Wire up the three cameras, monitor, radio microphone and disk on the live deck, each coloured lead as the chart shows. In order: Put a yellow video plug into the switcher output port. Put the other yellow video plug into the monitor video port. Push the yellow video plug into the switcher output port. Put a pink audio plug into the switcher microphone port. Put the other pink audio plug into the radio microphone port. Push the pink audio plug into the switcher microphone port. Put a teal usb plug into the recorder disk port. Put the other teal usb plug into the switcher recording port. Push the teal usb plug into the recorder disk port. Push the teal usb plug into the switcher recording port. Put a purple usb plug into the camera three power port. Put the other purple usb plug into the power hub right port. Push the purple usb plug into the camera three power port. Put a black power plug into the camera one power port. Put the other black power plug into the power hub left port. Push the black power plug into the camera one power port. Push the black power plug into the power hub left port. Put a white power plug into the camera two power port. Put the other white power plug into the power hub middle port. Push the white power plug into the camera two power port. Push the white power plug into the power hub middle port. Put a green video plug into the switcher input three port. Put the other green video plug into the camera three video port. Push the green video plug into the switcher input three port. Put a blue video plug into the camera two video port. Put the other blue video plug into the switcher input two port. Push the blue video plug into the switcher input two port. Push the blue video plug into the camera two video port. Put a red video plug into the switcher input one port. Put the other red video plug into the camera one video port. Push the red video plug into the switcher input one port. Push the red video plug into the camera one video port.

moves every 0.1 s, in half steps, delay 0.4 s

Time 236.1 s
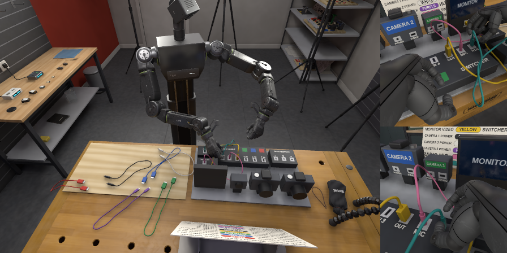C543 R536711424567574494491500400009t514524590i515554592m506537563r491534555l482533550e444684490 L571706453450585515513490599009t515476590i515445592m506464562r492466555l482467550e603657543

Rt500502500i501495500
Rt500503500i501495500
Rt500504500
Rt500500499i500499499
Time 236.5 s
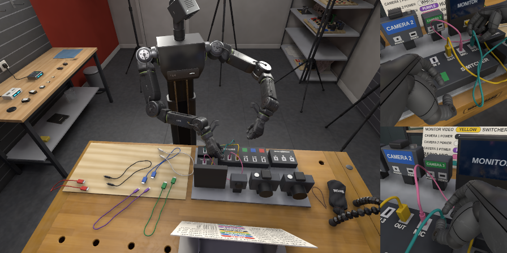C543 R536711424567574494491500400003t514528590i515549592m506537563r491534555l482533550e444684490 L571706453450585515513490599009t515476590i515445592m506464562r492466555l482467550e603657543

Rt501505498i501495497m500500499r500500499l500500499
Rm500500497r500500498l501500498
Rt501505498r500500498
Rt500506497i500494496m500500497r500500498l501500498
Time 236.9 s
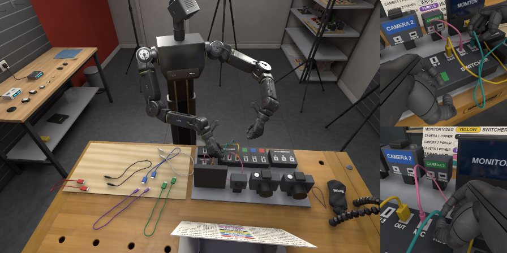C543 R536711424567574494491500400000t514529591i516544592m506537563r491534555l482533550e444684490 L571706453450585515513490599009t515476590i515445592m506464562r492466555l482467550e603657543

Ri500493496m500500497r500500498l500500498
Rt501507497r500500498
Rt501508496i502492495m500500497r500501498l500500498
hold
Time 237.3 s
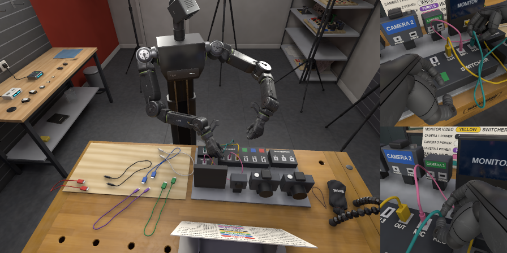C543 R536711424567574494491500400000t515530591i517544592m506537560r491534553l482533548e444684490 L571706453450585515513490599009t515476590i515445592m506464562r492466555l482467550e603657543

Rt501509495i502491494m500500498r500501498l500501498
hold
Rt501511494i502490493m500500498r500501498
hold
Rt501512494i502489493r500501498l500501499
hold
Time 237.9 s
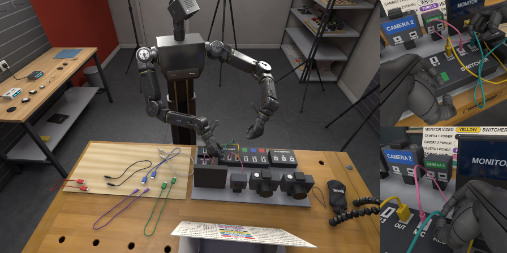C543 R536711424567574494491500400000t515530591i516544592m506537555r492535550l482534545e444684490 L571706453450585515513490599009t515476590i515445592m506464562r492466555l482467550e603657543

hold
hold
R498502502m500501499l500500499
R496504502
R496506502
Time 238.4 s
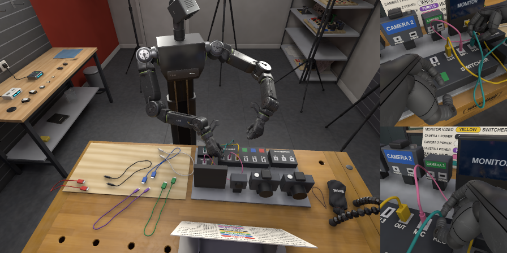C543 R536711424567574494491500400000t514530591i516544592m506537554r492536547l482535544e444684490 L571706453450585515513490599009t515476590i515445592m506464562r492466555l482467550e603657543

R496510502
R496514500
R498518500
R498520500
R498522502
hold
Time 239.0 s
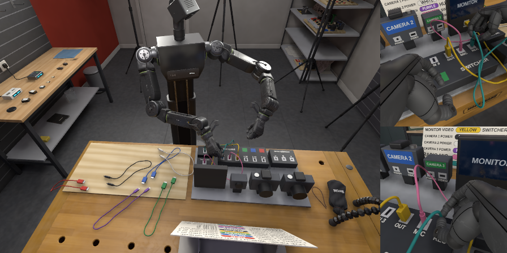C543 R536711424567574494491500400000t514530590i516544592m506538553r492536547l481535543e444684490 L571706453450585515513490599009t515476590i515445592m506464562r492466555l482467550e603657543

hold
hold
R498510500
R496508498
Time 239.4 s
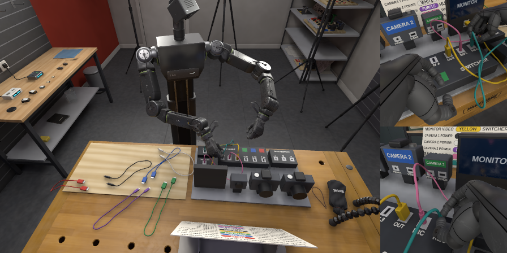C543 R536712424567574494491499400000t515530590i516544592m506538553r492536547l481535543e444684491 L571706453450586515513490599009t515476590i515445592m506464562r492466555l482467550e602657543

R496512498
R496514500
hold
R498514502
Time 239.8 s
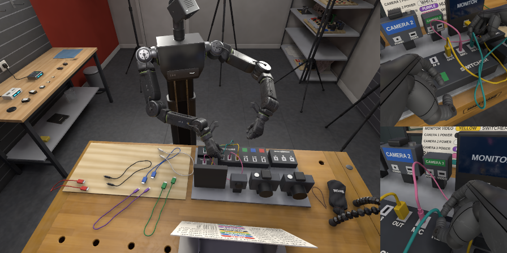C543 R536713424567574494491499400000t515530590i516544592m506538553r492536547l481535543e444684491 L571706453450586515513490599009t515476590i515445592m506464562r492466555l482467550e602657543

hold
hold
R498504502e500494496
R498494502t500508496i501493495m500499502r500500501l501500501e498494494
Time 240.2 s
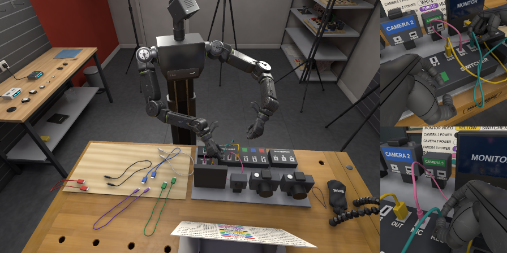C543 R535713424567574494491500400000t515530590i516544592m506538553r492536547l481535543e444684491 L571706453450586515513490599009t515476590i515445592m506464562r492466555l482467550e602657543

R498492502t500500499i500503499m500498506r500497503l501499503e498494494
Rt499495500i499509500m500499505r500498505l501497505
R498492502t499494500i498510500m500500504l501498506
Rt500494501i499508501m499500505r500500503l500499504
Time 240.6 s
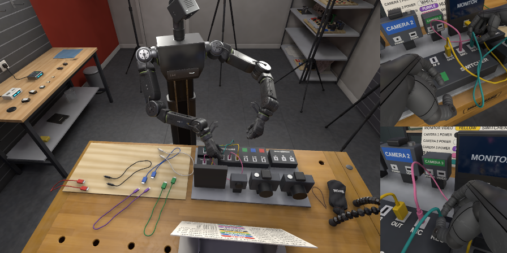C543 R535713424567574494491500400000t515530590i516544592m506538553r492536547l481535543e444684491 L571706453450586515513490599009t515476590i515445592m506464562r492466555l482467550e602657543

Rt500497500i500503500
Rt500499500m500500503r500500502
hold
Rr500500502
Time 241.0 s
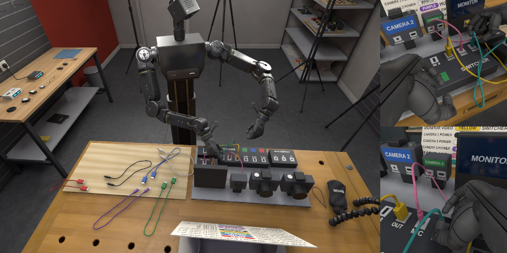C543 R535712424567574494491500400008t514525590i515554591m505536560r492534553l482532549e443684490 L571706453450585515513490599009t515476590i515445592m506464562r492466555l482467550e603657543

R488486502t499494500i499506500 L494492502500498500500t499506500i499494500
R470462504t499490500i498511500 L484482504498494504500t499511501i499489500
R444436498496490508500 L474470504498490508500t499510501i499491500
R414414487490476518500i499505500 L464458506496488512500t499505500
R388408473482458532500 L456448506494484514500
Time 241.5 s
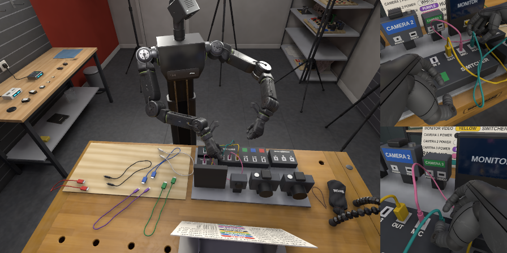C543 R535712424567574494491500400011t514523590i515556591m505536563r492534555l482532550e443684490 L571706453450585515513490599011t515477590i515444592m506464562r492466555l482467550e603657543

R370410461478444540500e379416433 L450438508492482516500
R360416455476440544500e376404439 L444434508492478518500
R354422453476442544500e380400453 L442430508492478520500
R350424457478446540500 L442432510492478520500
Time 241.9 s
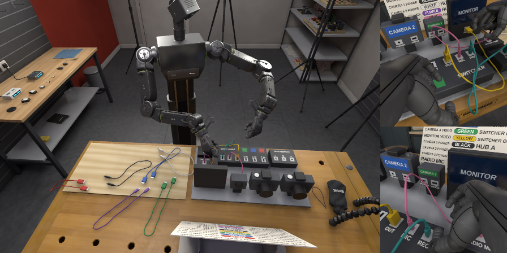C543 R527703423563577496497497400024t514514590i513565591m505536563r492534555l482532550e436682487 L567701453446584511508492599024t513486591i514435592m506464562r492466555l482467550e603656544

R348428459480452534500 L446436510492480520500
R358434465482460526500 L452444508494482518500
R376442469484468520500 L460452506496486514500
R408456479488478512500 L470464504496490510500
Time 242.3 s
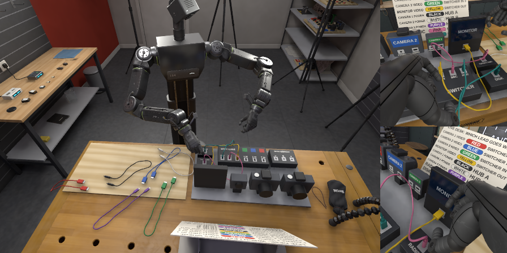C543 R502689414542591501533486407024t513514590i513565592m505536563r492534555l482532550e413666477 L557690453437578499495497600024t513486591i514435592m506464562r492466555l482467550e606652549

R444474488
hold
hold
L498498502
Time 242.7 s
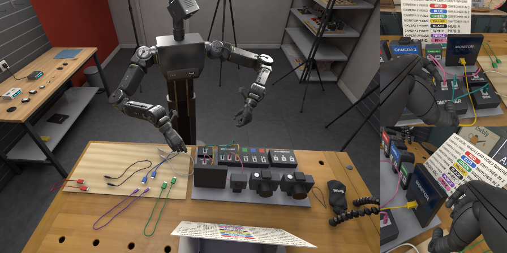C543 R482680409530595499552483416024t513514590i513565592m505536563r492534555l482532550e400657477 L551681454432572491487499599024t513486591i514435592m506464562r492466555l482467550e607650551

hold
hold
B500499500
B503491500
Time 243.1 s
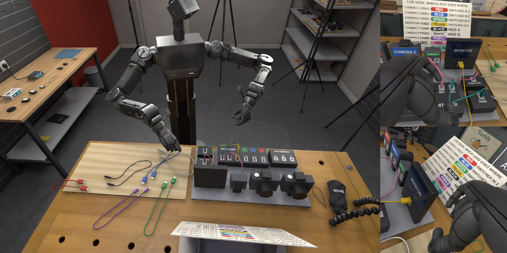C543 R479679408529596498554482418024t513514590i513565592m505536563r492534555l482532550e398656477 L550680454431571490486500599024t513486591i514435592m506464562r492466555l482467550e607649551

B509477500
R492500500500500500500 B514463500
B517454499
B518452499
B516458499
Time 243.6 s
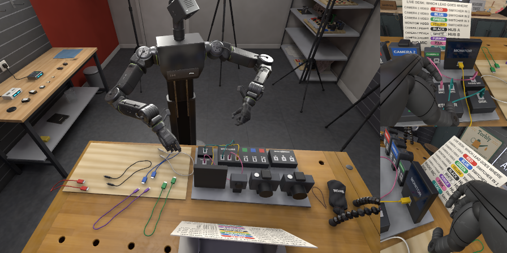C543 R478679408529596498554482418024t513514590i513565592m505536563r492534555l482532550e397656477 L549680454430571490486500599024t513486591i514435592m506464562r492466555l482467550e606649550

B511471499
hold
hold
hold
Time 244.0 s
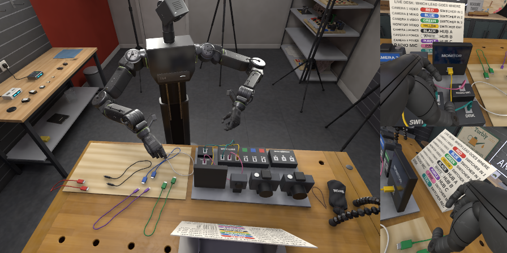C543 R461679398529596499554482418024t513514590i513565592m505536563r492534555l482532550e381656468 L532680443431572490486500599024t513486591i514435592m506464562r492466555l482467550e590650540

hold
hold
hold
hold
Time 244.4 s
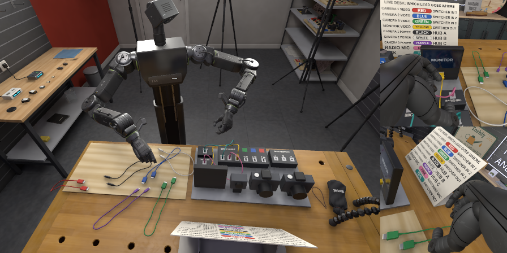C543 R455679395529596498554482418024t513514590i513565592m505536563r492534555l482532550e375656464 L526680440431571490486500599024t513486591i514435592m506464562r492466555l482467550e583649537

hold
hold
hold
hold
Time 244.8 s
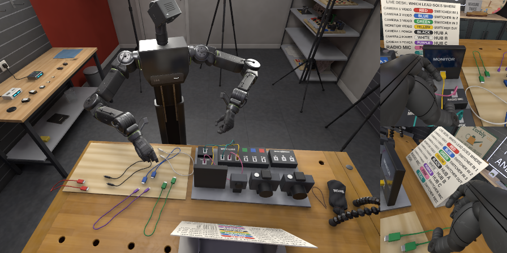C543 R454679394529596498554482418024t513514590i513565592m505536563r492534555l482532550e375656464 L526680439431572491486500599024t513486591i514435592m506464562r492466555l482467550e583650536

hold
R486520498502498502500
R476544496502494506500
R462576490504492510500
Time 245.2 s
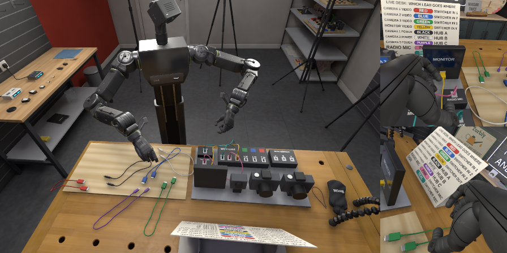C543 R455679395529596498554482418024t513514590i513565592m505536563r492534555l482532550e375656464 L526680440431571490486500599024t513486591i514435592m506464562r492466555l482467550e583649537

R452600486506488512500
R444616482506488514500
R438624482508486516500
R438624482506486516500
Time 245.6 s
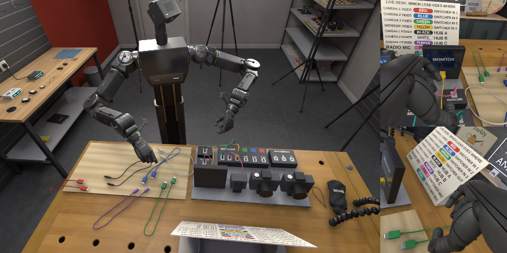C543 R453683394527596500556484418024t513514590i513565592m505536563r492534555l482532550e374657465 L526680440431571490486500599024t513486591i514435592m506464562r492466555l482467550e583649537

R438622482506486516500
R448606486506488514500
R456588488504490512500
R472556494
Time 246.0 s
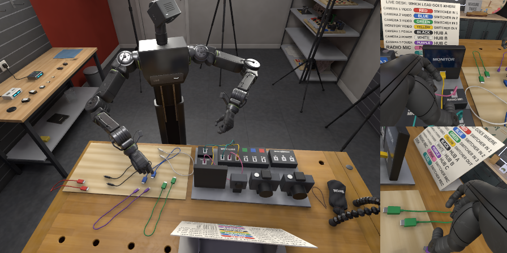C543 R444701391520598505562492422024t513514590i513565592m505536563r492534555l482532550e376662466 L526680440431571490486500599024t513486591i514435592m506464562r492466555l482467550e583650537

R484528498500498506500
hold
hold
hold
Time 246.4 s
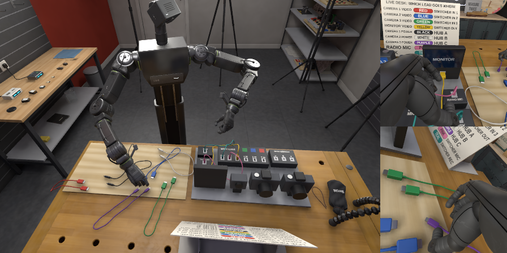C543 R437716388513599509567498426024t513514590i513565592m505536563r492534555l482532550e380664466 L526680440431571490486500599024t513486591i514435592m506464562r492466555l482467550e583649537

R510508498500498500500t500501500i500497500
R520520494t500504500i500495500
R530536492
R530544492500498500500i501495500
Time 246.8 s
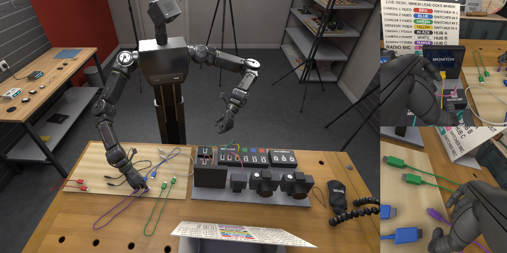C543 R435720388510599509568500427024t513514590i513565592m505536563r492534555l482532550e381665466 L526680440431571490486500599024t513486591i514435592m506464562r492466555l482467550e583649537

R522546494t501502500i501495500
R512538498i501495500
R504526502t500503500i500495500
Rt500504500i500495500
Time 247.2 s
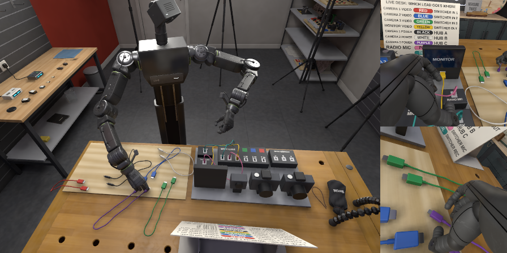C543 R437723387510599510569500427019t513517590i514561592m505536563r492534555l482532550e385666465 L526680440431571490486500599024t513486591i514435592m506464562r492466555l482467550e583650537

R498504502t500504500i500495500
Rt501504500i501495500
Rt501504500i501495500
Ri500495500
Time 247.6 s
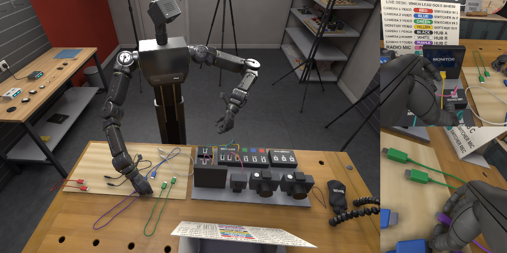C543 R440729386510599510569500428014t514519590i515555592m505536563r492534555l482532550e391668464 L526680440431571490486500599024t513486591i514435592m506464562r492466555l482467550e583649537

Rt500503500i500496500
Rt499500500i500499500
Rt500502499i501498498m500500499r500500499
Rt500505498i501495497m500500497r500500497l501500498
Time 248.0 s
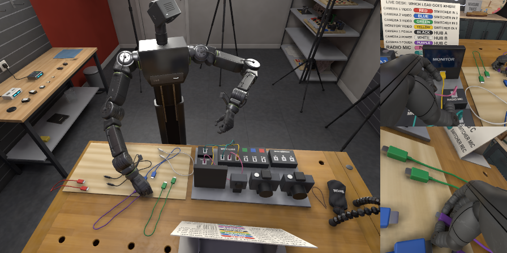C543 R440730386510599510569500428006t515524590i516549591m505536563r492534555l482532550e392668464 L526680440431571490486500599024t513486591i514435592m506464562r492466555l482467550e583650537

Rt501506498
Rt501506498i501493497m500500497
Rm500500497r500500498l501500498
Rr500500498
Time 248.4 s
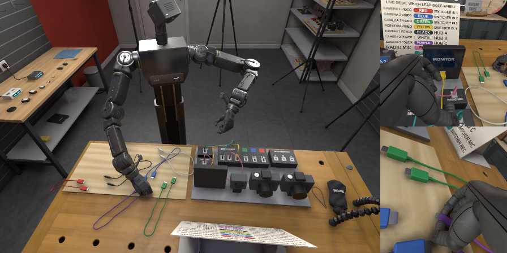C543 R440730386510599510569500428004t515526590i516547591m506536562r492534555l482532550e392668464 L526680440431571490486500599024t513486591i514435592m506464562r492466555l482467550e583650537

R498486504t501509496i502490495m500500497r500500498l500500498 L490498502500500498500
R498458504t501511495i502489493r500500498l500500498 L478494502498500494500
R498428508508508494500t501512495i502488493m500500497r500500498e462474496 L460492502498498490500
R494402514520522484500r500501498l500501498 L444488502496498486500
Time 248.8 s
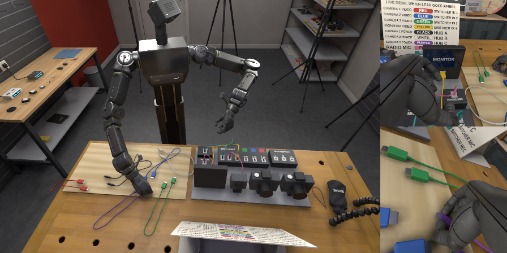C543 R440730386510599510569500428003t515526590i516547591m506537559r492533552l483532547e392668464 L526680440431571490486500599024t513486591i514435592m506464562r492466555l482467550e583650537

R492402526536538472500m500500498 L430488501494498484500
R490418534548550460500 L418484501492498482500
R490438540556558454500 L408484501488498480500
R490450544562562452500i502488492m500501499r499501499l500501499 L404482499484498480500
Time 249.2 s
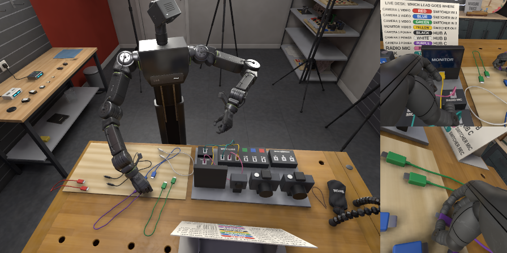C543 R441725386511599510568500427003t515526590i517547592m506537555r492533550l483533545e389667464 L524680440432573490486501599024t513486591i514435592m506464562r492466555l482467550e583650536

R490456546566564453500 L402482499480498480500
R490458546570562457500 L402482499478500480500
R492460546572560459500 L404482501474500482500
R492460546574558461500r500501499l500501500e462502524 L404482503468502484500
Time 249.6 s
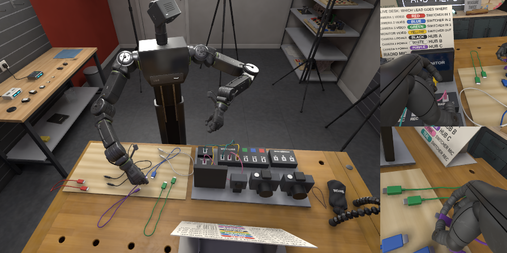C543 R440711392535589528547509412003t514526590i516547592m506537553r492534548l482534544e378664466 L511678439441579486485506599024t513486591i514435592m506464562r492466555l482467550e579657527

R494460546576558463500e460500526 L404484503464506488500
R494462548578556463500e458498528 L404486503460508490500
R494462548580554467500 L404486503458512494500
R496462550582552469500 L406486503456514496500
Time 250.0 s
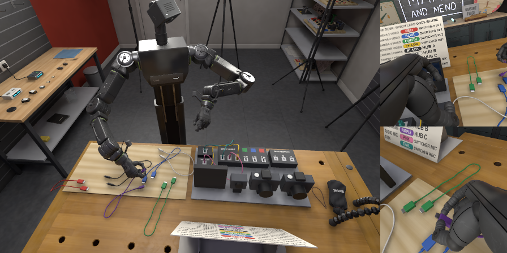C543 R440704398562567539523532408003t514526590i515547592m506538553r491535548l482534543e373665470 L497676438449583478486518597024t513486591i514435592m506464562r492466555l482467550e573663519

R496460550584550473500 L406486505454518498500e446546486
R498460552586550475500 L408488503452524500500e450542492
R498460552588548477500 L410490503450528504500e454538496
R498460552588546479500 L410490501450532506500e456538500
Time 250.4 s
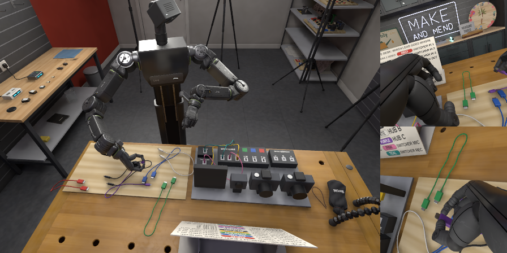C543 R439697405585536538506565424003t514526590i515547592m506538553r491536547l482535543e365665474 L483674438453580463491538592025t513486591i514435592m506464562r492466555l482467550e564672512

R500460550590544481500 L412492499452534506500e454536498
R500458550590542485500 L412494495456536508500
R502458550592540487500 L416502491462534506500
R502458550592538487500 L426508487470528506500
